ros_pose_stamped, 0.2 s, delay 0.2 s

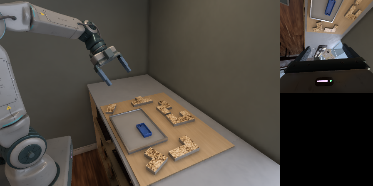R 421 155 366, 48 -41 -77, 80 56 21, 110. Base. Camera 308 -519 628, 26 85 -45, 96 -29 0
pose: {position: {x: 0.4207, y: 0.1551, z: 0.3659}, orientation: {x: 0.466, y: 0.818, z: -0.062, w: 0.331}}
gripper: {position: 0.1100}
base: {forward: 0.0000, left: 0.0000, turn_left: 0.000}

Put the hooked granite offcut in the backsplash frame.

base: {forward: 0.0098, left: 0.0000, turn_left: 0.010}
